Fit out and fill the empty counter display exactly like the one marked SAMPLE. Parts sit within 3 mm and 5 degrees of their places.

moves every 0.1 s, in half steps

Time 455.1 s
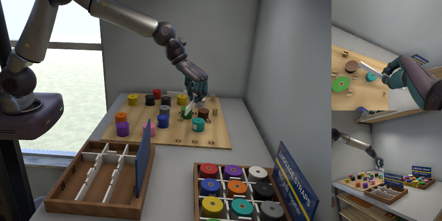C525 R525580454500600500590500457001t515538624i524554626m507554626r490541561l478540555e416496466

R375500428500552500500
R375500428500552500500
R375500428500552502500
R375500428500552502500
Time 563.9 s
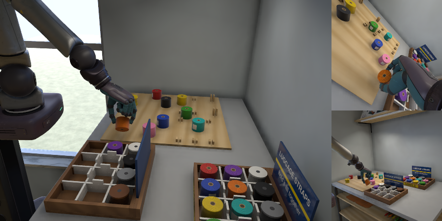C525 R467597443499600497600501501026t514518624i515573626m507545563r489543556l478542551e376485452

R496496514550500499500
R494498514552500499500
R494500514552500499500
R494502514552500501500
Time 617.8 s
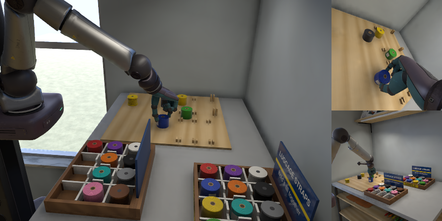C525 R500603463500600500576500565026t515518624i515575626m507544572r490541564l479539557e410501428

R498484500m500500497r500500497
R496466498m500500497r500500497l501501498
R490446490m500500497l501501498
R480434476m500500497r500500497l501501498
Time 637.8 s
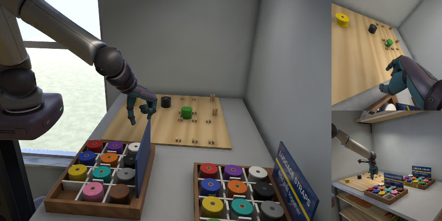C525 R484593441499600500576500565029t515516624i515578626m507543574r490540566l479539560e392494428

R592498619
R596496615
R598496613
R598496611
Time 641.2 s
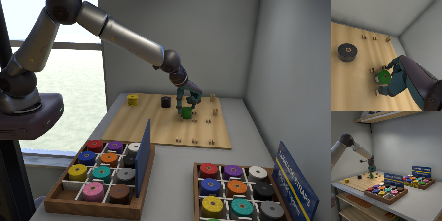C525 R524603483500600500576500565039t515509624i515584626m507543574r490540566l479539560e429509443

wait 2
Rt500506500i500496500
R498498498
Ri500496500
Rt500504500i500495500
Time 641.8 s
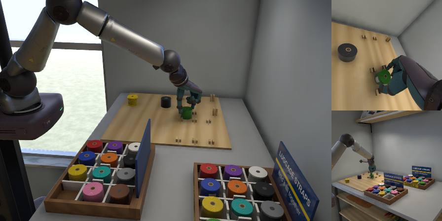C525 R524603483500600500576500565032t515515624i515580626m507543574r490540566l479539560e429509443

Ri500495500
Rt500503500i500495500
Rt500504500i500494500
Ri500499500
Rt501503499i501496499l500501499
Rt501507499i501492499m500500497r500500497l501500498
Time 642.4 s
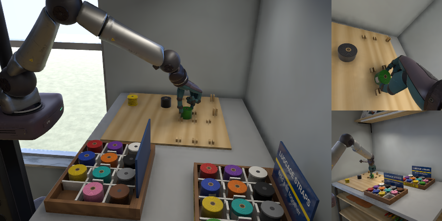C525 R524603483500600500576500565026t515518625i515576626m507543574r490540566l478539560e429509443

R498488500l501500497
R498472500t500507499m500500497r500500497l501500497
R494450492t500508499m500500497r500500497
R484432476m500500497r500500497l500500498
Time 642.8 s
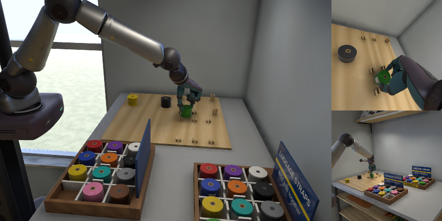C525 R523600483500600500576500565026t515518624i515574626m507543570r490540562l479539556e428508443

R467426450i501492498m500500497r500500497l500500498
R447432421
R431444395m500500497r500501498l500501498
R420458379
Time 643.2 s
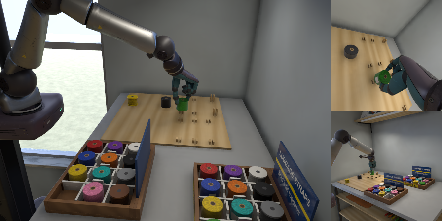C525 R517589473500600500576500565026t515518624i515574625m507543567r490540559l479539554e418501440

R416466373
R414472371t501507499i500493499m500501499r500501499l500501499
R414474369
R412476369
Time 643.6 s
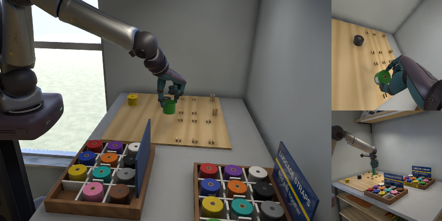C525 R504584454501600500576500565026t515518624i515574625m507544565r490542558l478541552e404496433

R412478369
R412478369
R414482369
R414486369
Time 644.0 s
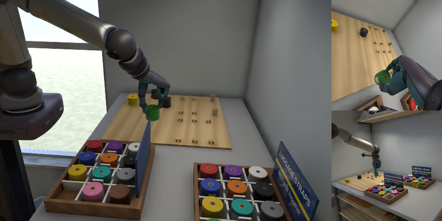C525 R490581434501600500576500565026t515518624i515574625m507544565r490542558l478541552e392494430

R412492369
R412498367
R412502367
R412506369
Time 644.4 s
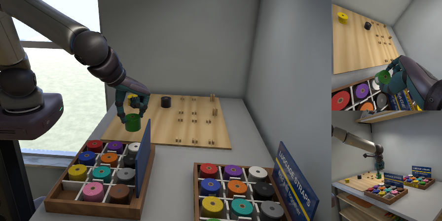C525 R477580413500600500576500565026t515518624i515574625m507544565r490542558l478541552e385494426

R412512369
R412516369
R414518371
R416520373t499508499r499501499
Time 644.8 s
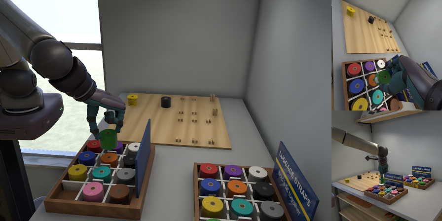C525 R463583393500600500576499565026t515518624i515574625m507544565r490542558l478541552e380496421

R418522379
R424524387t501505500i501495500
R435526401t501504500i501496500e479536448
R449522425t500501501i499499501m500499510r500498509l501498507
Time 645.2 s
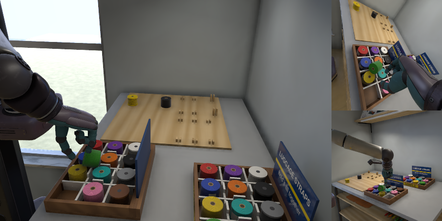C525 R451586375500600500576500565013t515526624i516565624m507544565r490542557l478541552e376501413

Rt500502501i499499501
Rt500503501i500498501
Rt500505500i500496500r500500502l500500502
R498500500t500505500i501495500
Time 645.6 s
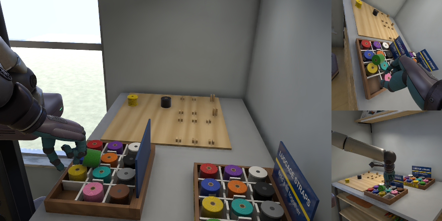C525 R447588370500600500576500565008t515530625i515563626m507543574r490540566l479539559e374503410

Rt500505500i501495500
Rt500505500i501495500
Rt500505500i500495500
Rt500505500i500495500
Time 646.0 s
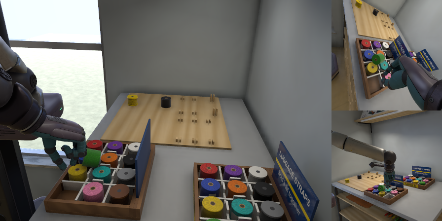C525 R447588370500600500576500565000t515536625i516557626m507543574r490540566l479539560e374503410

hold
R498490506500502500500t500486500i499515500
R498480510502506502500t500473500i499526500
R496476514506516504500t500473500i499526500
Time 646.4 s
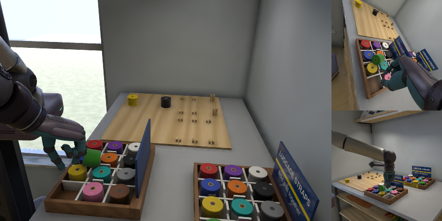C525 R447587370500600500577500564015t515526625i515568626m507543575r490540566l479539560e374503410

R496482516512530508500i500516499
R496490516514540510500
R496498514518546512500
R498500512518546510500
